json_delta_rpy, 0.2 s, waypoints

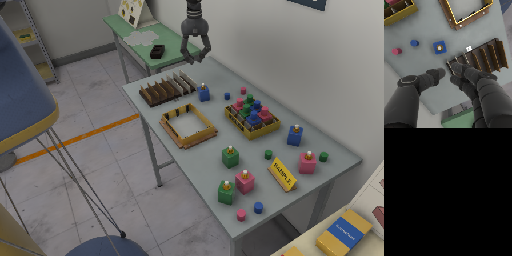R 811 62 185, -4 4 -100, -69 72 5, 10, tips 0 -17 176, 15 16 178, -15 16 178. Base. Camera 39 -762 748, 50 58 -65, 71 -70 -8

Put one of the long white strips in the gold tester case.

{"arm": {"position": {"x": 6.4, "y": 30.1, "z": 0.6}, "rotation": {"roll": 0.3, "pitch": 0.0, "yaw": 9.5}, "grip": 0.06, "thumb": {"thumb_x": 0.0, "thumb_y": -0.3, "thumb_z": -0.4}, "index": {"index_x": 0.0, "index_y": -0.2, "index_z": -0.4}, "middle": {"middle_x": 0.0, "middle_y": -0.2, "middle_z": -0.4}}, "base": {"forward": 0.0, "left": 0.2, "turn_left": 0.0}}
